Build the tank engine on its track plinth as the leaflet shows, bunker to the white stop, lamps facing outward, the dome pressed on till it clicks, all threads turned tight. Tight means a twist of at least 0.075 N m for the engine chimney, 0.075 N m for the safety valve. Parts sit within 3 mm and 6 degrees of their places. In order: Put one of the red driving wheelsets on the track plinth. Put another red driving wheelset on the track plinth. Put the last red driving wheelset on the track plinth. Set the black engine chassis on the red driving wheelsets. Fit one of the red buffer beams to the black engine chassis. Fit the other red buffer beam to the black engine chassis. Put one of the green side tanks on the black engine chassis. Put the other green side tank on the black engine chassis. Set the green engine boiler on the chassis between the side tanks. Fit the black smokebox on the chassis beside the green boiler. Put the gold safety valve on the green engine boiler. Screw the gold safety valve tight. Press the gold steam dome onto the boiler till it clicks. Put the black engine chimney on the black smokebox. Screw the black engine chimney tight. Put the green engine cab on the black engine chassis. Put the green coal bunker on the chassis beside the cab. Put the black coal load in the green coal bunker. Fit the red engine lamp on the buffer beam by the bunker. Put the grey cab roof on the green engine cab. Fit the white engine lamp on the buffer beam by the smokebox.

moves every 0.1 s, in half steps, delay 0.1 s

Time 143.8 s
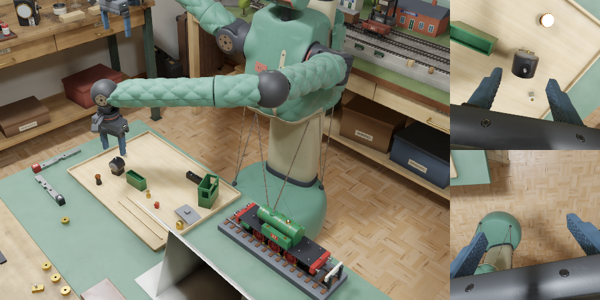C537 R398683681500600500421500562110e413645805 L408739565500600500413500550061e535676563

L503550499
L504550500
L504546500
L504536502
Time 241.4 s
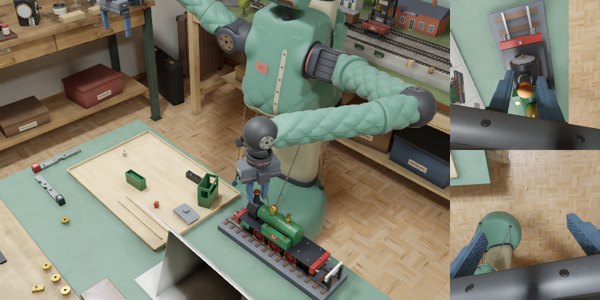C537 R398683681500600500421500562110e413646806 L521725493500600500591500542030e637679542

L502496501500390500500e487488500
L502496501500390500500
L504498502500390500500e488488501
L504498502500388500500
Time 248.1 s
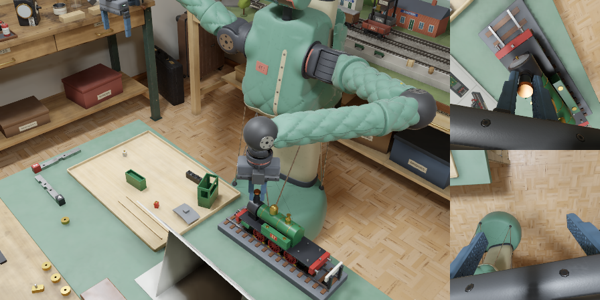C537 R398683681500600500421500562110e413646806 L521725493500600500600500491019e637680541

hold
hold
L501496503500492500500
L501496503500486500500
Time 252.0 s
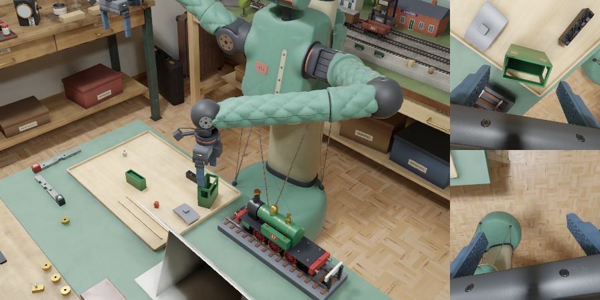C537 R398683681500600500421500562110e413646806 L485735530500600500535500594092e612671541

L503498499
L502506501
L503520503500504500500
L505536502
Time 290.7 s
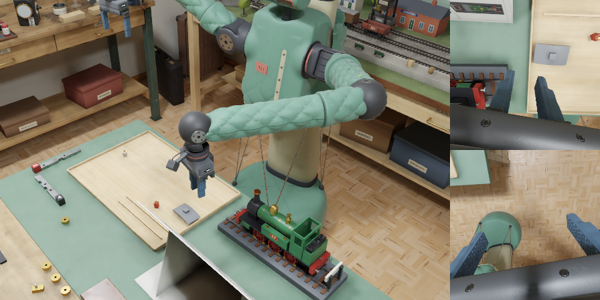C537 R397683681500600500421500562110e413646806 L477727503500600500452500588029e599673541

L418534549499556502500
L418540550499558502500
L421540548500554500500e414530511
L429546545500550500500e415530512
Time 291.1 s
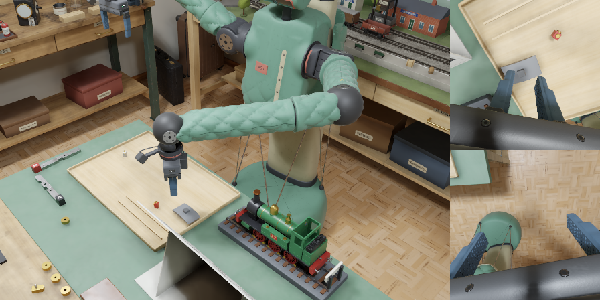C537 R397683681500600500421500562110e413646806 L459736514500600499493501600029e583678542

L440546536502542501500
L462542525501528503500
L481534513499514502500
L497518503499506502500
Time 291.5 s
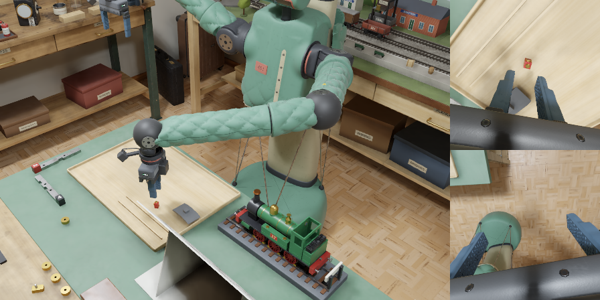C537 R397683681500600500421500562110e413645806 L446745521500600500523500597029e571683543

L501504503
L504496502500500500500
hold
L502498501
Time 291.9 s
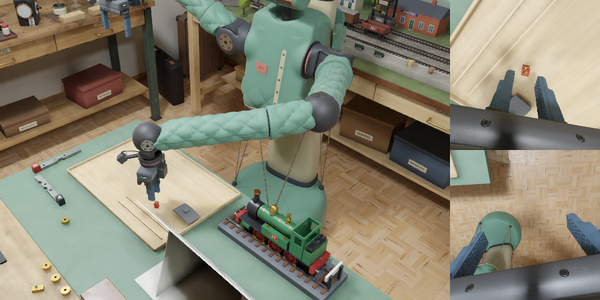C537 R398683681500600500421500562110e413645806 L444749522500600500527500596029e570684543

L502508501500498500500
L501522503500496500500
L503532503
L504536502
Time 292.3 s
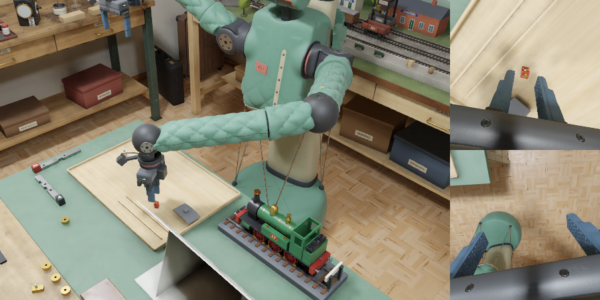C537 R398683681500600500421500562110e413645806 L444751523500600500526500597029e569686543

L503530499
L502520501500500500471
L502506501
hold
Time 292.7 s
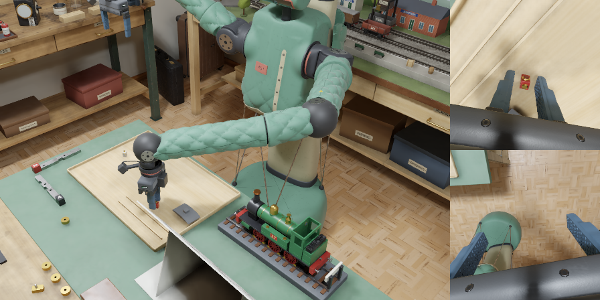C537 R397683681500600500421500562110e413645806 L444758522500600500525500597029e569689543

hold
hold
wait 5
L504496500
hold
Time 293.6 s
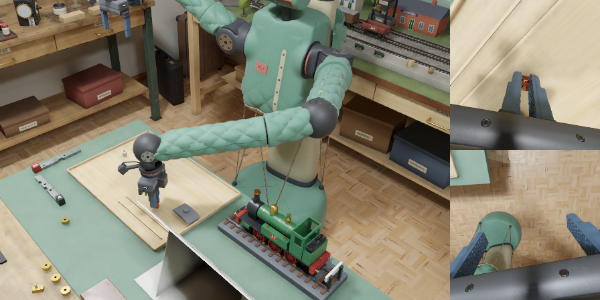C537 R398683681500600500421500562110e413645806 L444759523500600500525500597011e569689543

hold
hold
L506478501
L512454497500496500500
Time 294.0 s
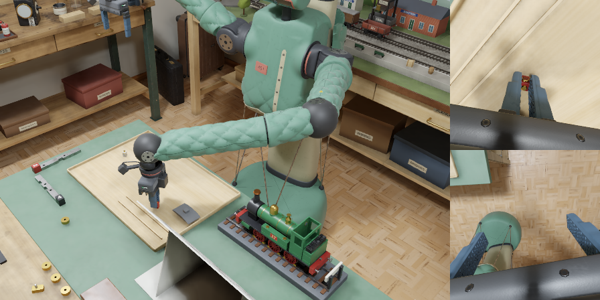C537 R398683681500600500421500562110e413645806 L444758522501600500525500597011e569689543

L532434484499482502500
L554426469500468500500e531466499
L575424457502456501500
L583430452502448501500
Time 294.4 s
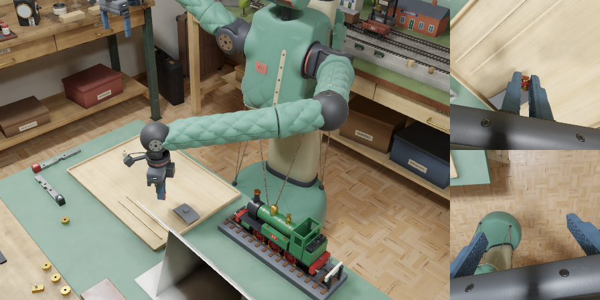C537 R398683681500600500421500562110e413645806 L452744518500600500509500600011e576682542

L589438449500444500500
L589444449501446498500
L590446447500444500500
L593450446500442500500e555478501
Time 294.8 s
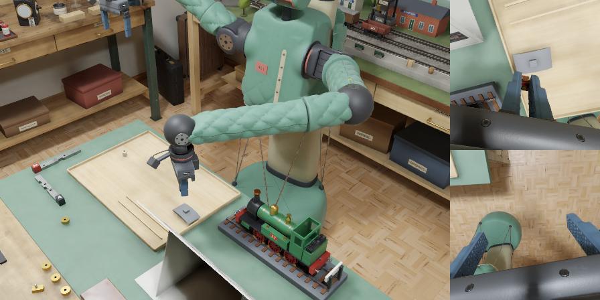C537 R398683681500600500421500562110e413646806 L471732506500600500468500595011e592676541

L596454445500442500500
L596454445500442500500
L596460445501442498500
L596462445501442498500
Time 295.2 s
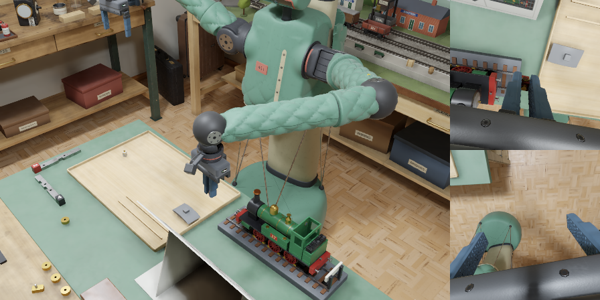C537 R398683681500600500421500562110e413646806 L491722494499600500430499572011e608672541

L596466445500442500500e547494504
L595468447500442500500e543490507
L595472447500442500500
L596472445498442499500
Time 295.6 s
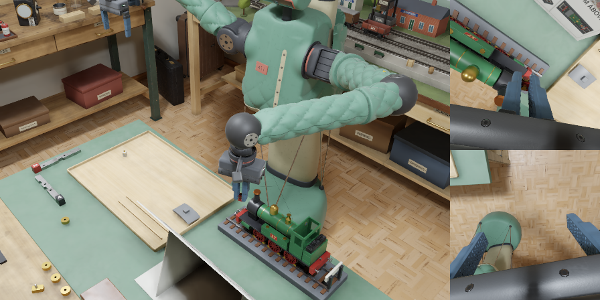C537 R398683681500600500421500562110e413646806 L511715482499600501406499535011e621669542

L598478444499440497500
L598480444501440498500
L596488445500442500500e529502504
L599492442500440500500
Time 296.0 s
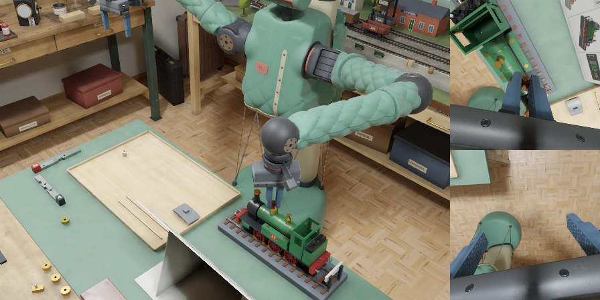C537 R398683681500600500421500562110e413646806 L529712471500600500400500496011e633669544

L598500444498440499500
L593512446498442499500
L589530449500444500500
L577550456500452500500e515524496
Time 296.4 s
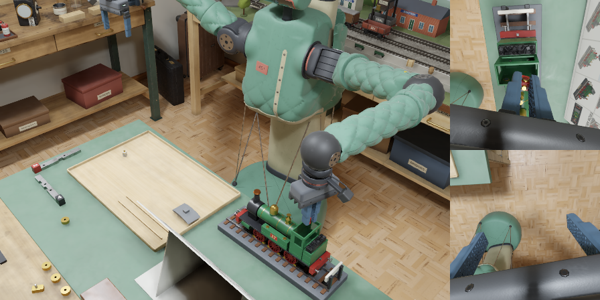C537 R398683681500600500421500562110e413646806 L552713456499600500415500448011e642671545

L556572468498466499500e510528493
L528578486498482499500e502532490
L511566496e495528491
L502546501500498500500
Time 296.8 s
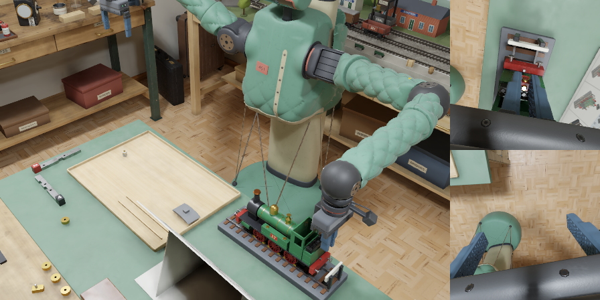C537 R398683681500600500421500562110e413646806 L563729450500600500428500430011e647677545

L500522504
L500502504
hold
hold
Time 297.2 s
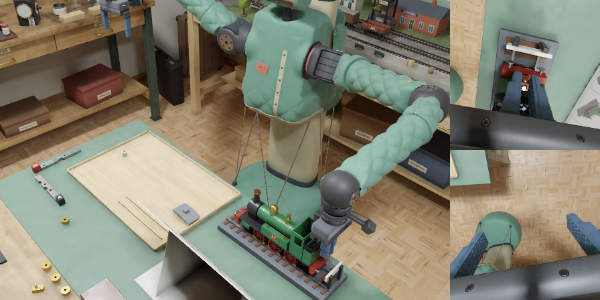C537 R398683681500600500421500562110e413646806 L563734450500600500429500430011e648679545

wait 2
L498496504
hold
L498496504
hold
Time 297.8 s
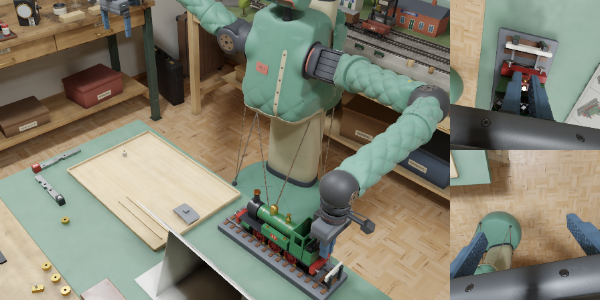C537 R398683681500600500421500562110e413646806 L562734451500600500428500430011e648679545

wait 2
L499498502
L498502504502500501500
L498506505
L498508505501500503500
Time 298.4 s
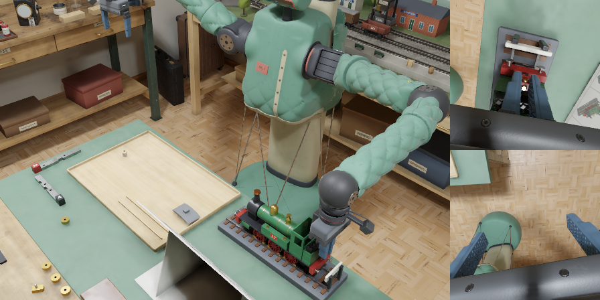C537 R398683681500600500421500562110e413646806 L562735451500600501428500430011e648679544

L498508505
L498508504501500503500
L498506504
L501506503
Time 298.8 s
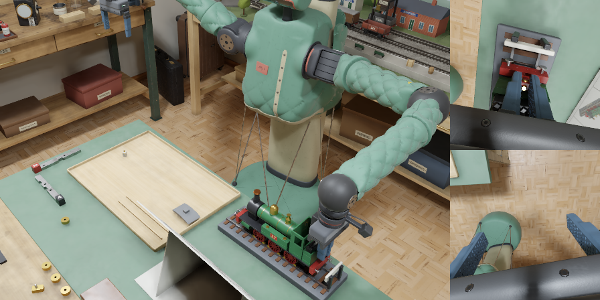C537 R398683681500600500421500562110e413646806 L561737451498600501428500430011e648681544

L501508503
L501508503
L501506503
L501502503
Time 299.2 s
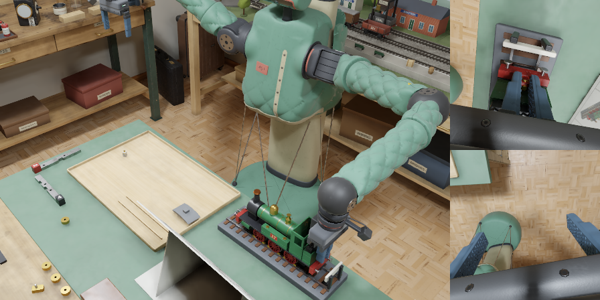C537 R398683681500600500421500562110e413646806 L561740451498600502428500430011e648682544

L501496503
hold
hold
hold
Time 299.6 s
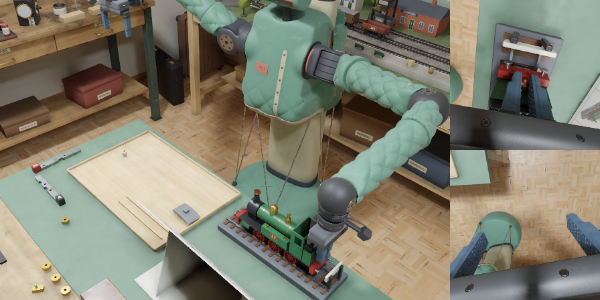C537 R398683681500600500421500562110e413646806 L561740451498600502428500430011e648682544

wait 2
L503496503
hold
L503496503
L503496503500500500512
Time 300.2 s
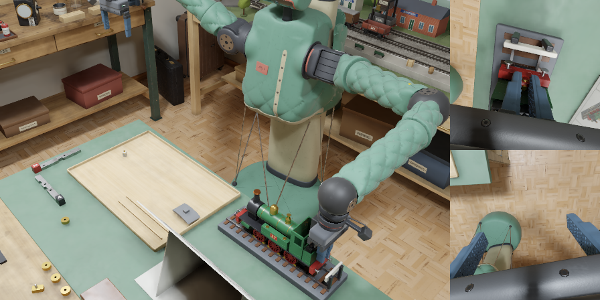C537 R398683681500600500421500562110e413646806 L561740452498600502428500430011e649682544

hold
hold
hold
hold
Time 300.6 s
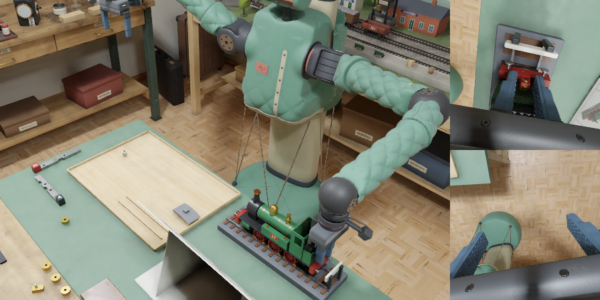C537 R398683681500600500421500562110e413646806 L562739452498600502428500430023e649682544

hold
L499476502
L499452502
L495420506500504500500
L485400513500508500500
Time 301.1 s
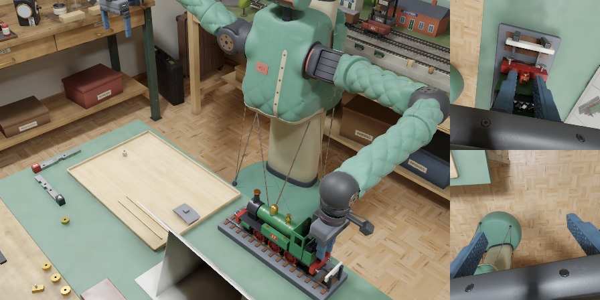C537 R398683681500600500421500562110e413646806 L561733452498600502428500430023e648680544

L461400528500520500500
L436414543498532499500e452462498
L417442557499542497500e447468496
L405464564500548500509e446478493
